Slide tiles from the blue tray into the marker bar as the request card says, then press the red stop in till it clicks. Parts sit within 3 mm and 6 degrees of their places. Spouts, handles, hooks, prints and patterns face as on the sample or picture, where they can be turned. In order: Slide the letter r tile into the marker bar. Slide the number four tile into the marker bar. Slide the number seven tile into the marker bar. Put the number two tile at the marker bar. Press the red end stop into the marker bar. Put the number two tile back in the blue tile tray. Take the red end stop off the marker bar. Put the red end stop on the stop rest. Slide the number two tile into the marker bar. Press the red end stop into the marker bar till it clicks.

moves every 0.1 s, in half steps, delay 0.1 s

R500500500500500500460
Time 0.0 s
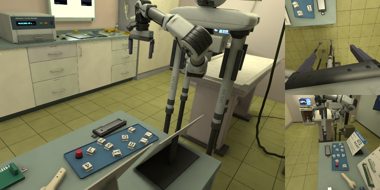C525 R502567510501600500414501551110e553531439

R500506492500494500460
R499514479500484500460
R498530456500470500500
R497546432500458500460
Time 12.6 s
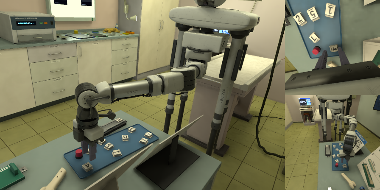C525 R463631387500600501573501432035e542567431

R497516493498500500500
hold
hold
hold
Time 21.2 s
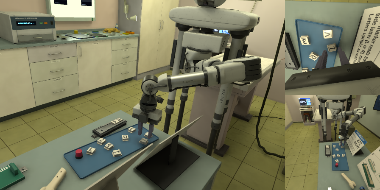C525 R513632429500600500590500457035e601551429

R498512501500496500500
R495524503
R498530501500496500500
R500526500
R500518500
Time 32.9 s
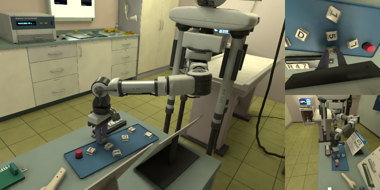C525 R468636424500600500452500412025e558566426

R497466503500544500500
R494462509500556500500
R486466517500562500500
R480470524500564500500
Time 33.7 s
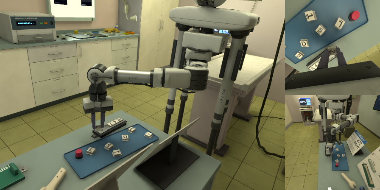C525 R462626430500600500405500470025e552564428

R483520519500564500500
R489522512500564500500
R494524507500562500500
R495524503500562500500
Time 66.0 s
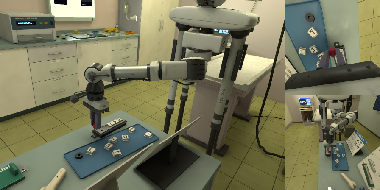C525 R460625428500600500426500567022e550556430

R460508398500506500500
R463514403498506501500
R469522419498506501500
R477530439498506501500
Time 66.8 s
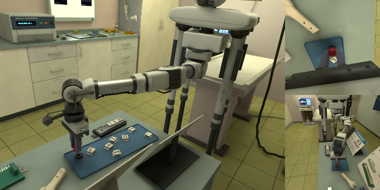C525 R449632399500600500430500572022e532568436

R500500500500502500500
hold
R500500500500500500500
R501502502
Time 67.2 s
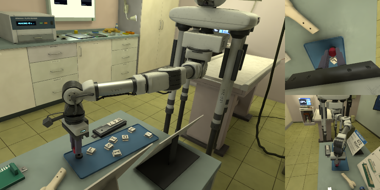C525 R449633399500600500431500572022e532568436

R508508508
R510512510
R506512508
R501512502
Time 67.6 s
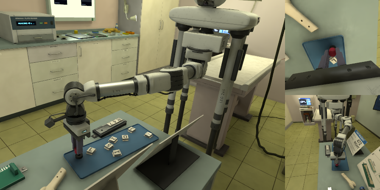C525 R451634400499600500431500572022e534568435

R500512500
R500512500
R500510500
R500508500
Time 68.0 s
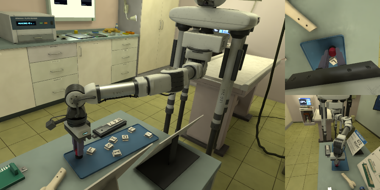C525 R451637400500600500431500572022e534570435

hold
hold
hold
R500500500500500500513
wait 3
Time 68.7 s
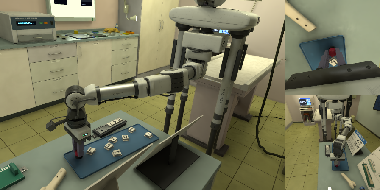C525 R451637400500600500431500572022e534570435

hold
hold
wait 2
R500484500500496500500
R505466503500492500500
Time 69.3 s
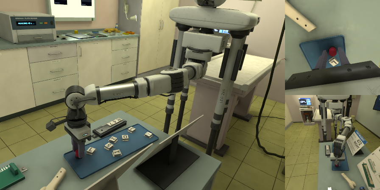C525 R451637400500600500431500572035e534570435

R524448522500486500500
R546446541500482500500
R568458563500480500500e594442468
R583478577500478500500e601444472
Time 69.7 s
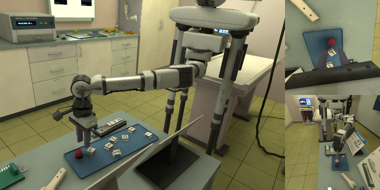C525 R458627407499600499422500563035e546561430

R588496582502478499500
R586506579502478499500
R573516568502478499500
R557524554502480500500
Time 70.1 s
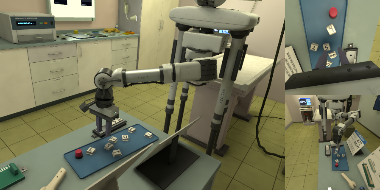C525 R475627422499600499414500551035e564553427

R536528533502484500500
R519528517502488499500
R504518507
R501508502500496500500
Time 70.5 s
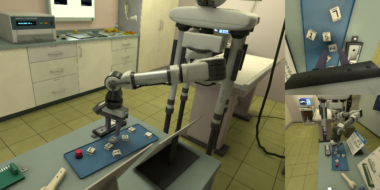C525 R480632427500600500410500543035e568554426

hold
R500500498500500500500
hold
hold
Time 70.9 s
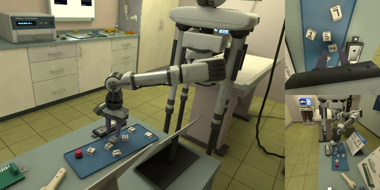C525 R480632427499600500409500542035e568553426

R500514502500498500500
R500528502500496500500
R500534502
R500526500
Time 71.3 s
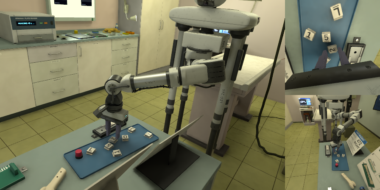C525 R480637427500600500409500541035e568556426

R500518500
R500512500
hold
hold
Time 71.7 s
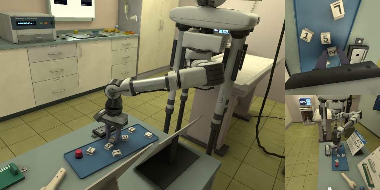C525 R480639427500600500409500541035e567557426

R500498500500500500484
hold
hold
hold
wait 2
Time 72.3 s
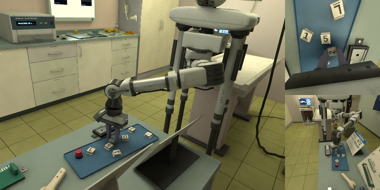C525 R480639427500600500409500541025e567557426

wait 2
R500484500500504500500
R498466501500508500500
R480442506500514500500
R458434513500518500500
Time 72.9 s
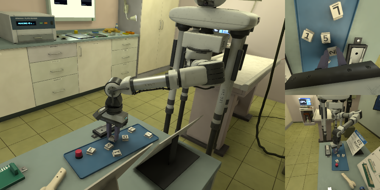C525 R479635427500600500410500544025e567555426

R427450524500520500500
R409480530500520500500
R415516530500520500500
R438536519500520500500
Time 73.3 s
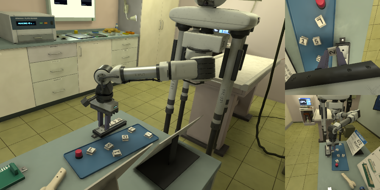C525 R464627432500600501417500556025e552555429

R467542509500516500500
R487534503500512502500
R498520501
hold
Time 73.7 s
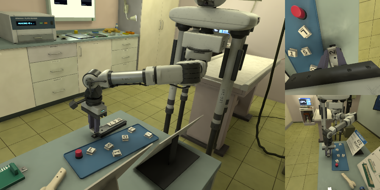C525 R458634434500600500423500564025e547559430

hold
R503504503
R506508508
R511508513499500498500
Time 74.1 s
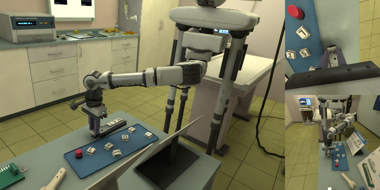C525 R458635434499600500424499564025e548560430

R514504518
R516504520
R518504521
R520504521
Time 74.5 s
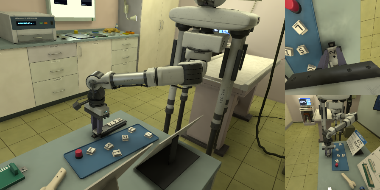C525 R461636437500600500424501564025e549559429

R520502521
R513502515
hold
hold
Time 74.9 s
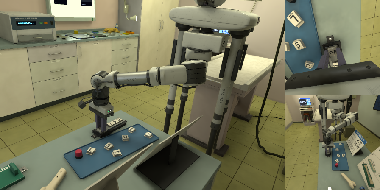C525 R465636441500600500423500564025e552558429

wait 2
R501504502
R510502510
R518502521e513488499
R523502526e515486499
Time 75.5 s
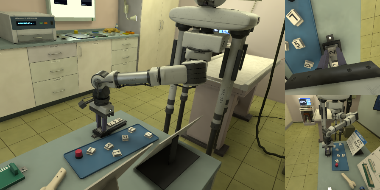C525 R465637442500600500423500564025e552558429

R521502525e515486499
R516502518e511494498
R510502510
R503502505
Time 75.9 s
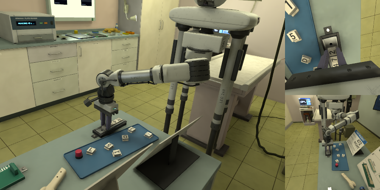C525 R469637447500600500423500564025e555556428

hold
hold
R500500500
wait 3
R500500500500500500515
hold
hold
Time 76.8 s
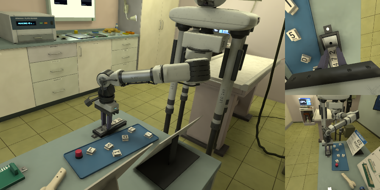C525 R469637447500600500424500564025e555556428

hold
hold
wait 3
R500486500
R499470496500502500500
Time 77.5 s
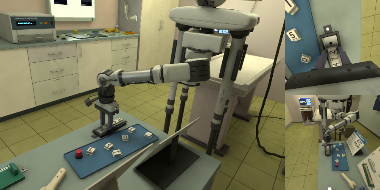C525 R469636447500600500423500564040e555555428

R490456473500504500500
R478454444500506500500
R466464416
R459476400500504500500
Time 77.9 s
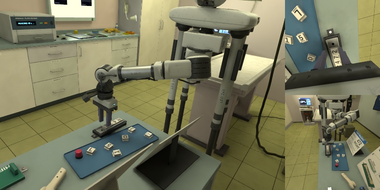C525 R467629442500600500425500566040e555553429

R457490392500504500500
R457496392500506502500
R459504394500506502500
R460506398500506500500
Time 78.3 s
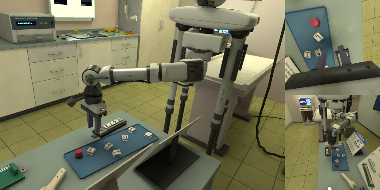C525 R458626419500600501428500569040e546559430

R465510412498504500500
R471512430498504500500
R480516452498504501500
R488518473
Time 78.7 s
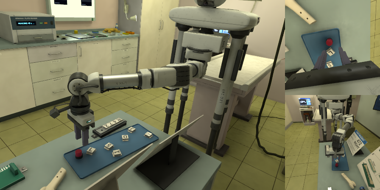C525 R452627404500600501429500571040e537564434

R494514488
R499506498
hold
hold
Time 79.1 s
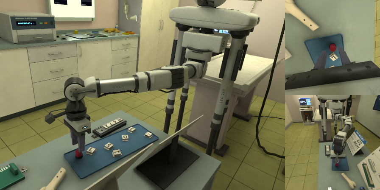C525 R451630400500600500430500572040e534566435

hold
R498514500
R496528499
R498536501
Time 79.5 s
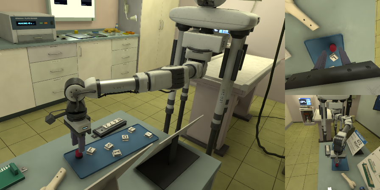C525 R451631400500600500430500572040e534566435

R500530500
R500520500
R500514500
hold
